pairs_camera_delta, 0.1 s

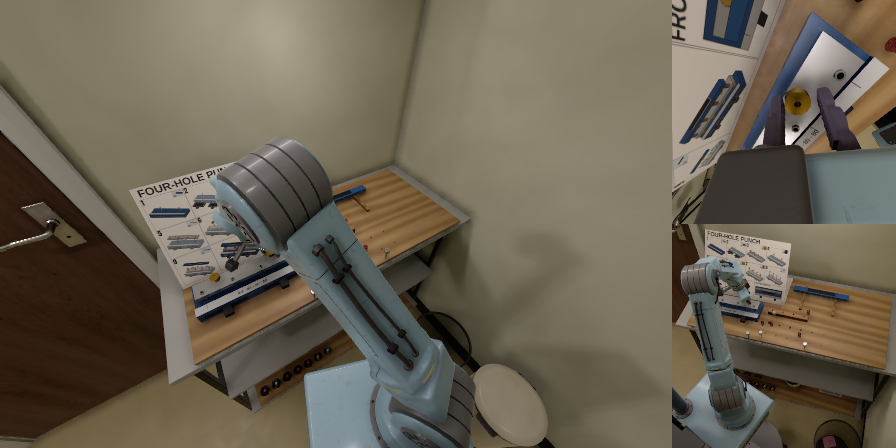R -209 79 708, 9 52 85, 95 21 -23, 33. Head -12 45. Camera 641, 0 -71 -71

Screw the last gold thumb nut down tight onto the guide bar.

position x=-1 y=+4 z=-5 rotation rx=-4.5 ry=-17.7 rz=-16.3 grip=+5 | head pan=+0.1 tilt=+0.0
